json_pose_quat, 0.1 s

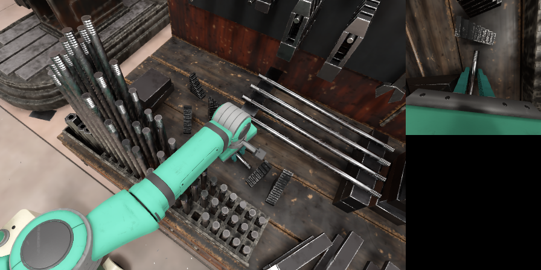R 319 846 18, 8 23 -97, -30 -92 -25, 25. Camera 401 512 722, -27 41 -87, 83 56 0
{"arm": {"position": [0.319, 0.846, 0.018], "rotation": [0.122, -0.980, 0.154, -0.020], "gripper": 0.025}}

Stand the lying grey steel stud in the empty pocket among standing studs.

{"arm": {"position": [0.319, 0.846, 0.017], "gripper": 0.004}}
